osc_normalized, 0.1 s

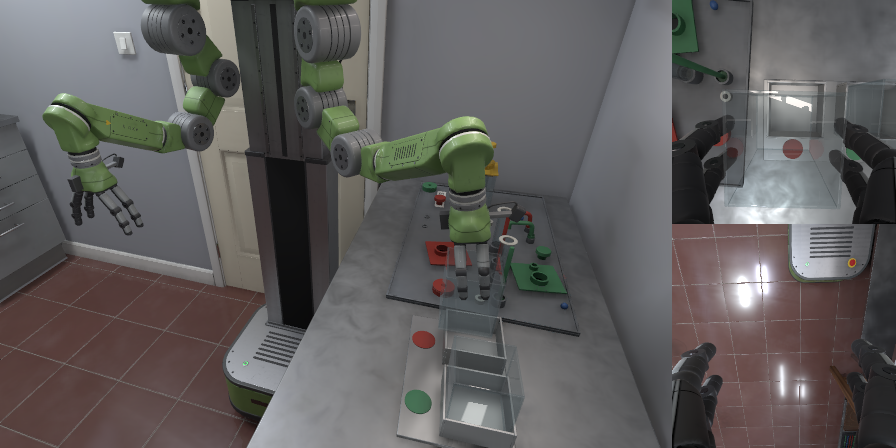R 373 -265 972, 0 0 -100, 0 100 0, 126, tips 18 -74 147, 18 74 147, -18 74 147, -18 -74 147. L 335 570 982, -1 21 -98, 100 6 0, 94, tips 18 55 147, 18 -55 148, -18 -55 148, -18 55 148. Base. Camera 982 514 1454, -81 -27 -52, -31 95 -1

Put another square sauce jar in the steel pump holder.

[0.000, 0.000, 0.000, 0.000, 0.000, 0.000, -1.00, 0.000, 0.000, 0.000, 0.000, 0.000, 0.000, 0.000, 0.000, 0.000, 0.000, 0.000, 0.000, 0.032, 0.035, -0.004, 0.000, 0.000, 0.000, -0.26, 0.000, 0.000, 0.000, 0.000, 0.000, 0.000, 0.000, 0.000, 0.000, 0.000, 0.000, 0.000, 0.000, 0.000, 0.000]
